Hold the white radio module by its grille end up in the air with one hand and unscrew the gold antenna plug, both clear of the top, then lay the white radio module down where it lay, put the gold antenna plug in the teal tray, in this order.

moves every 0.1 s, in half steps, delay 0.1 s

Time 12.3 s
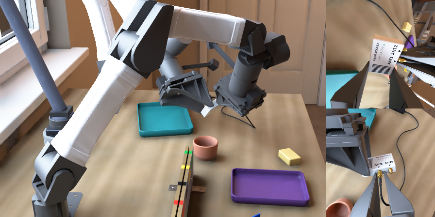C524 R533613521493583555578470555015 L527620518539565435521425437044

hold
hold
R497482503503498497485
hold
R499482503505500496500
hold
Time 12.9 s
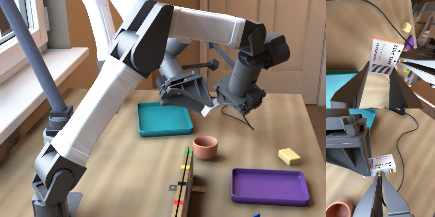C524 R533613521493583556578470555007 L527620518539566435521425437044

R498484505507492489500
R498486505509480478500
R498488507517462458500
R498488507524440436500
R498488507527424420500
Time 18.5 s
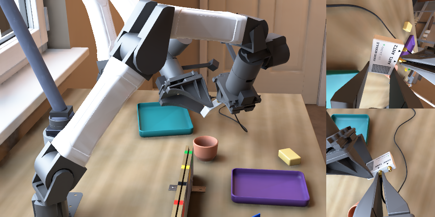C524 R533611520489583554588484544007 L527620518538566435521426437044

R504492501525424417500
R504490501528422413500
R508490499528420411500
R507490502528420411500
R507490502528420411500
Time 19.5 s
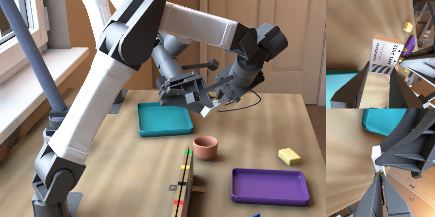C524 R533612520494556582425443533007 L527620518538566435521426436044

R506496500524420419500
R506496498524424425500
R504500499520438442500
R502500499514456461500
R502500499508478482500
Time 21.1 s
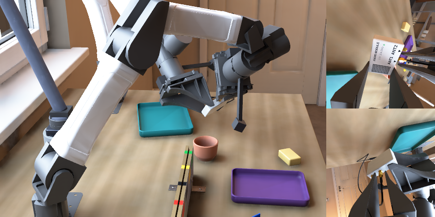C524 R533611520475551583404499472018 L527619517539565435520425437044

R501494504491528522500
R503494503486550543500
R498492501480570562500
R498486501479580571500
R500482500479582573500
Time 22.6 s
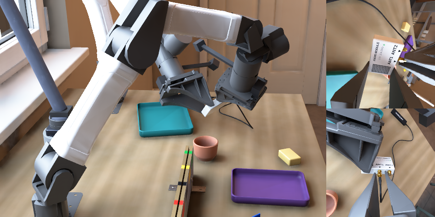C524 R533611520496582557571462559018 L527619517539565435520425437044

R498506505478560563500
R498504505484542544500
R498504505492522524500
hold
hold
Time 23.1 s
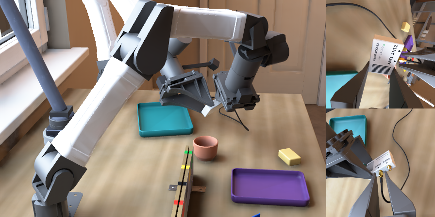C524 R533611521484585550596501529018 L527619517539565435520425437044

R498506505499500504482
hold
hold
R496506506
R498506505501498502500
R501500502504488488500
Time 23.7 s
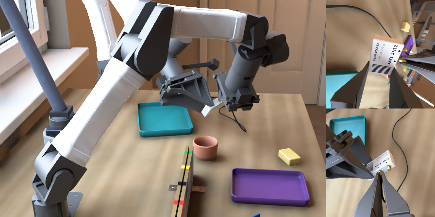C524 R533611520484585550596501528007 L527619517539565435520425437044

R502494499510472469500
R502494499517450445500
R504492499523432428500
R504490499526422418500
R504488499527418414500
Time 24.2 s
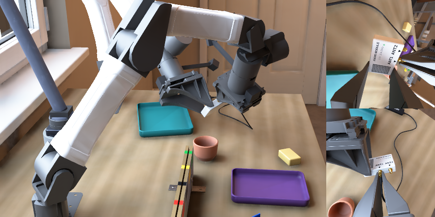C524 R533611520497581558566458562007 L527620518539565435521425437044

R504488499528418413500
R504488501528418413500
R506488500527418414500
R506486500527418414500
R506486500527418414500
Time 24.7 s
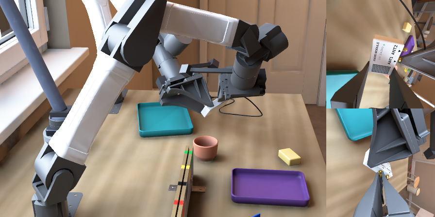C524 R533611520502567575473429564007 L527620518539566435521425437044

R506486500527420414500
R506492500527418416500
R508498497526418418500
R508496497524418419500
R506496498522422426500
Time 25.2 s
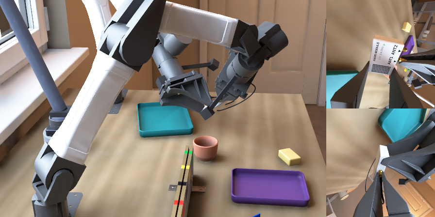C524 R533611520487554583406467506007 L527619517539565435520425437044

R504498499518436443500
R504500499512458464500
R503500497508478480500
hold
hold
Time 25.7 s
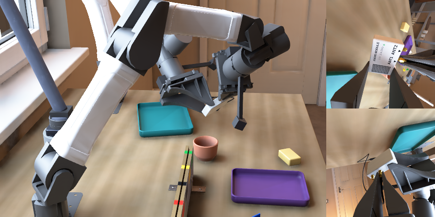C524 R534610520475552582404500472007 L527619517539564434520424438044

hold
hold
hold
R501500497501500502511
hold
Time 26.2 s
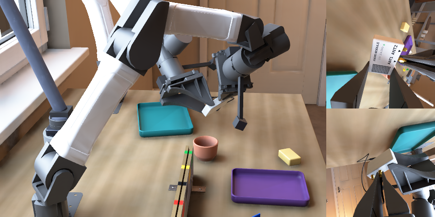C524 R534610520475552582404499472018 L527619517539564434520424438044

hold
hold
R502500499500504506500
R501494502497516514500
R503492503491536529500
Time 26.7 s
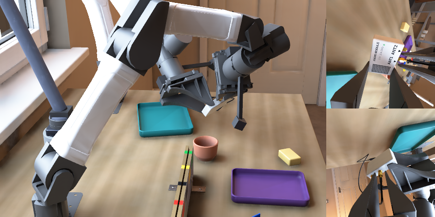C524 R534610520476552582403495475018 L527619517539564434520424438044

R504494499484560550500
R501490496481574566500
R503484497481582573500
R502482499480584575500
R501488497478586576500
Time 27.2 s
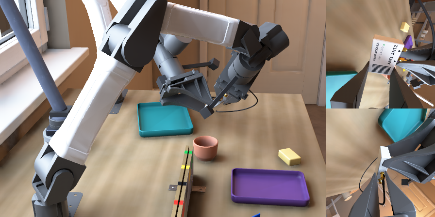C524 R534611520495558581425444536018 L527619517539564434520424438044

R501494497475586579500
R506498498477586578500
R506500500475586579500
R507500502475584579500
R509504501473584580500
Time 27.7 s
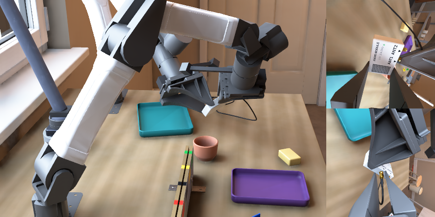C524 R533610520503574567516433573018 L527619517539564434520424438044

R503512501473584580500
R502516499472584582500
R500514500471582580500
R501510502473574573500
R499506503480556556500
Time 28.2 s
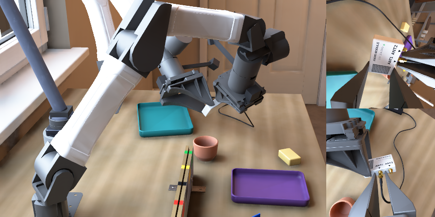C524 R533611521489585552589485543018 L527619517539564434520424438044

R498506505486536539500
R496506506493518522500
hold
hold
R498508505499500503482
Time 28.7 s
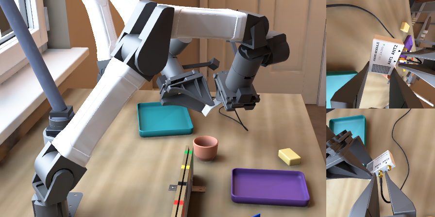C524 R533611521484585550596502528018 L527619517539564434520424438044

hold
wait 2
R498506505501498502500
R499500503503490490500
R501494502508476474500
R503492501516454450500
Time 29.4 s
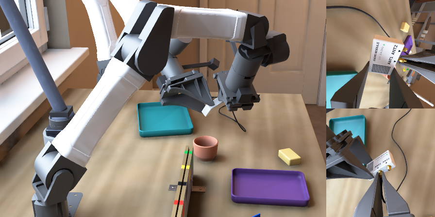C524 R533611520485585550595498531007 L527619517539564434520424438044

R503492501522434431500
R503490501525422417500
R505488502527418414500
R505488502527418414500
R505488502527416414500
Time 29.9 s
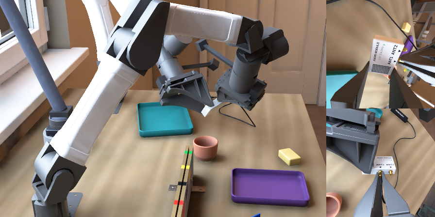C524 R533611520500579562545445570007 L527620518539565435520425437044

R504488501527418414500
R504488501527418414500
R504488501526416412500
R506486500526416412500
R508492497525416415500
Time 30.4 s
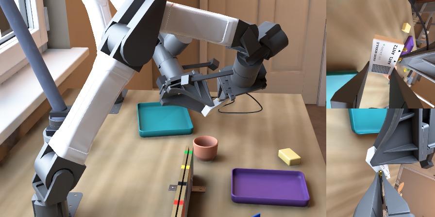C524 R533611520499563578449433554007 L527620518539565435521425437044

R506498498524416419500
R508498497524418419500
R508496497524418424500
R506498498518434438500
R503500497514452457500
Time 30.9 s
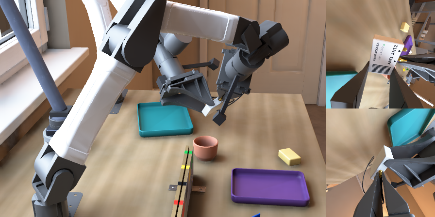C524 R534610520480553582402483487007 L527619517540564434520424438044

R503500497508474476500
hold
hold
R505500496501500502511
hold
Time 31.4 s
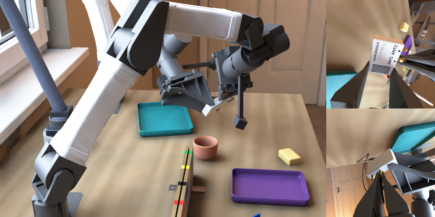C524 R534610520475553581404500471009 L527619517539564434519424438044

R504500499
R503498501497510510500
R503496501495526521500
R506496498488550538500
R502494495482568557500
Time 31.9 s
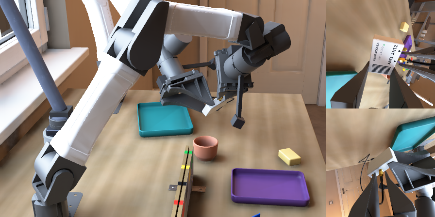C524 R534610520479553582402489482018 L527619517539564434519424438044

R502486495481580571500
R504480499481586573500
R503484497480588575500
R501490496477588578500
R501498497478586580500
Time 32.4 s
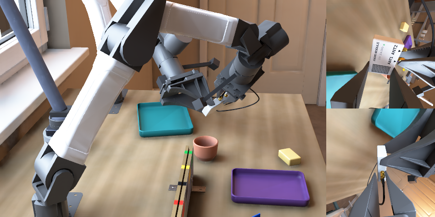C524 R534611520499562579440437549018 L527619517539564434519424438044

R506500498475586579500
R509500501476584576500
R509504501475586579500
R504512501474586582500
R503516501472584582500
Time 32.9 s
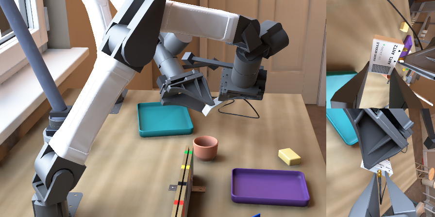C524 R533610520502577564534440572018 L527619517539564434519424438044

R503516501471584580500
R503512501473580578500
R499508503478566563500
R498504505485546546500
R498504505491526529500
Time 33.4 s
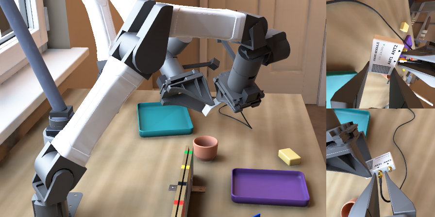C524 R533611520489585551592489539018 L527619517539564434519424438044

R498506505
R495508504498502507500
hold
R497506503499500504482
R498506505
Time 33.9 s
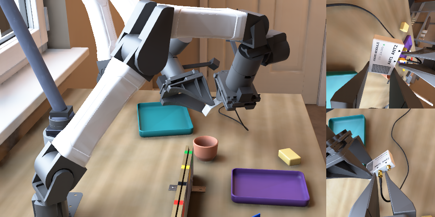C524 R533611520485586549596501528012 L527619517539564434519424438044

hold
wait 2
R501500502503490490500
R502494499507476472500
R502494499516452450500
R504494499520434431500
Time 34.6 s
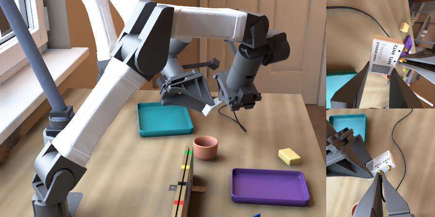C524 R533610520488585551592490538007 L527619517539564434520424438044

R502490499524422419500
R506488498527420416500
R504488501527416414500
R506488500527416414500
R506486500527418414500
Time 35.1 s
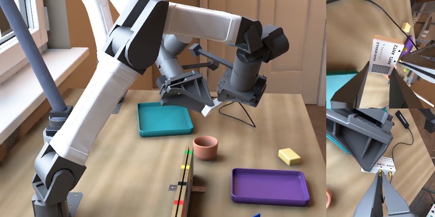C524 R534611520502576565526437573007 L527619518539565435520425437044

R506486500526416412500
R506486500526416412500
R508486497526418412500
R508490497525418417500
R508498497522416420500
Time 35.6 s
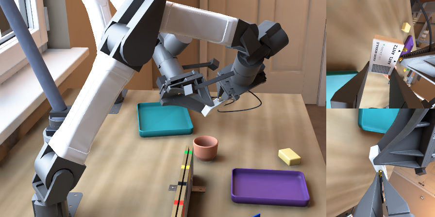C524 R534611520497560580433439543007 L527619518539565435520425437044

R507496495522416420500
R508496497522420424500
R506500498519434440500
R506500498514452457500
R503500497508474476500
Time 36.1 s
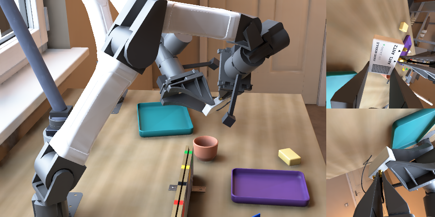C524 R534610520478553582403492479007 L528618517540563434519424438044

hold
hold
R505502496501500502511
hold
hold
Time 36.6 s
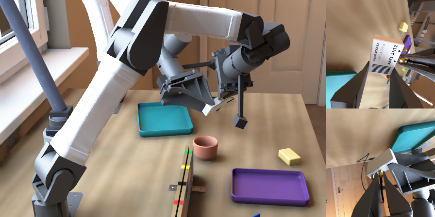C524 R534610519476553581404500472018 L528618517540563434519424438044

R503498501497510510500
R501494504494526519500
R505494502488548538500
R503492497482568557500
R501486497480582569500
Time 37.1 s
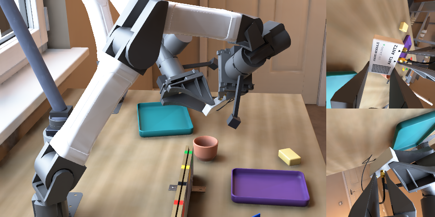C524 R535611520483554582403478494018 L528619517540563434519424438044

R501482497481586571500
R503484497479588573500
R499490498479586578500
R503496497479586578500
R504500501477586578500
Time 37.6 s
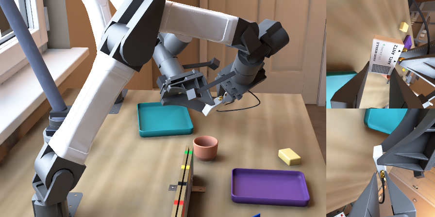C524 R534611519501566575457432560018 L527619517540564434519424438044

R507500502476586576500
R507502502476586576500
R504510501474586582500
R503516501472584582500
R501516502473582580500
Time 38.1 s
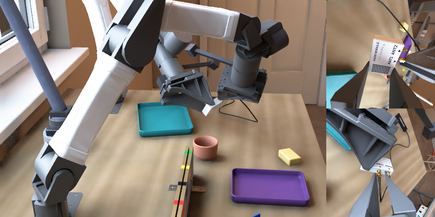C524 R533609520500580560552449568018 L527619517540564434519424438044

R499512503473580578500
R498508505479566565500
R498506507485548546500
R498506505491526529500
R498506505
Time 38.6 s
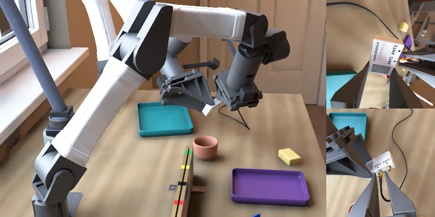C524 R533610520486586550595498530018 L527619517540564434519424438044

hold
hold
R497506503499500504482
hold
hold
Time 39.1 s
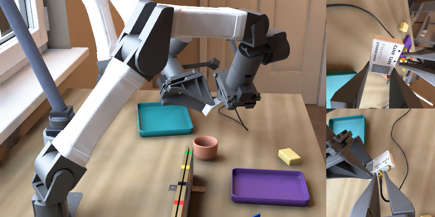C524 R533610520485586549596501528008 L527619517540564434519424438044

R498506505
R499504504501496497500
R503496501504484482500
R506494498512464462500
R506494498517444441500
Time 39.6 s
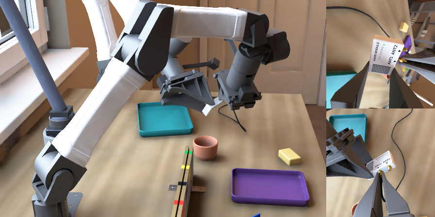C524 R534610520488585551592490539007 L527619517540564434520424438044

R504492499522428424500
R506490498525420417500
R506488500527418414500
R506488500527418414500
R506488500527418414500
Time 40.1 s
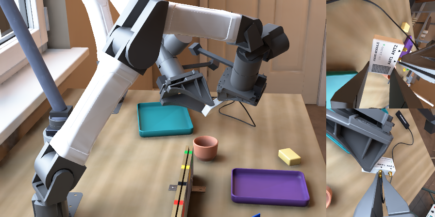C524 R534610520503576564526437573007 L527619517539564434520424438044

R506488500527418414500
R508488499526416412500
R510486499526416412500
R510488499525416415500
R509494497524418419500
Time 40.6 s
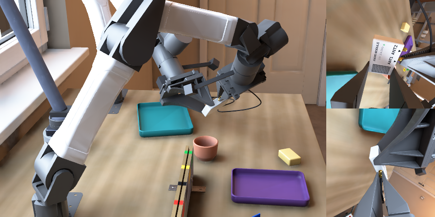C524 R534610520497561580433440543007 L527619517539564434520424438044

R509496497522416420500
R508494497523418422500
R508496497520426431500
R506498498516444450500
R506498498511462466500
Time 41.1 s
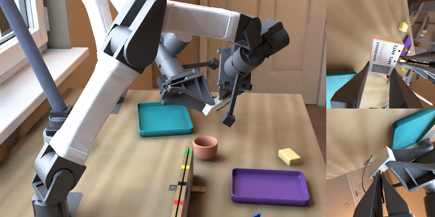C524 R534610520478554581402492480007 L528618517540563434519423438044

hold
R504498499502494495500
hold
hold
hold
